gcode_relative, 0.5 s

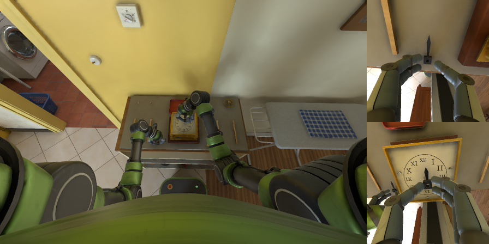R 506 -10 179, 0 0 -100, -2 -100 0, 13, tips 0 -16 146, 12 14 147, -12 15 147. L 405 176 43, -1 3 -100, -4 -100 -3, 24, tips 0 21 146, 12 -19 146, -12 -20 147. Base. Head 0 63. Camera 97 1 953, 45 0 -89, 0 -100 0

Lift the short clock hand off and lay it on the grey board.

T1 G91 G1 X34.9 Y-110.8 Z-22.4 A-0.4 B0.1 C-1.1 S0.0
T2 G91 G1 X0.0 Y-0.1 Z0.0
